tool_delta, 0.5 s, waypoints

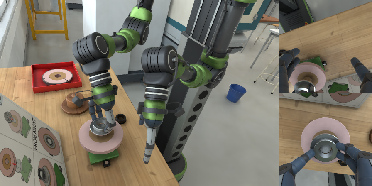R -57 440 406, 0 100 0, -62 0 79, 45, tips 0 -32 145, 12 31 146, -12 30 146. L 83 425 347, 0 100 0, 1 0 -100, 117, tips 0 68 145, 12 -66 147, -12 -66 146. Base. Camera 577, 9 60 80, 99 -15 0

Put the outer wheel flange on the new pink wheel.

R500500514500500500485t500524493i500480495m500481496 L500500500500500500501t500500500i500500500m500500500 B500500500
